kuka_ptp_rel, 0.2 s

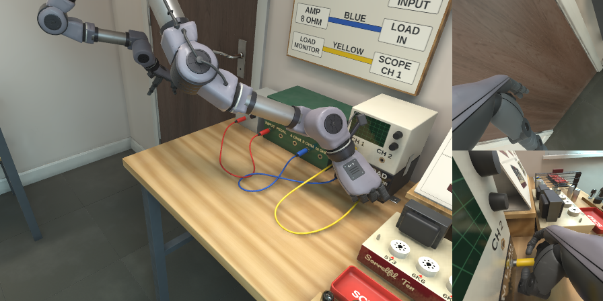R joints 5 39 57 12 -38 105, 457 -693 36, 56 13 -82, -6 -98 -19, 13, tips 16 26 109, 23 66 109, 5 43 74, -11 39 68, -27 37 59. L joints -43 5 120 157 49 -166, 195 245 -25, -12 32 -94, -99 -11 9, 96, tips 15 12 123, 26 -105 124, 5 -106 125, -16 -106 122, -40 -102 103. Torso joints 598. Base. Camera -150 -1100 542, 38 75 -54, 90 -43 3

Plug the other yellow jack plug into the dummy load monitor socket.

R: PTP_REL {A1 -4.82, A2 3.30, A3 6.19, A4 2.30, A5 -2.20, A6 2.70}
R: GRIP(13.1)
R: SET_middle({middle_x 0.0, middle_y 0.8, middle_z 0.9})
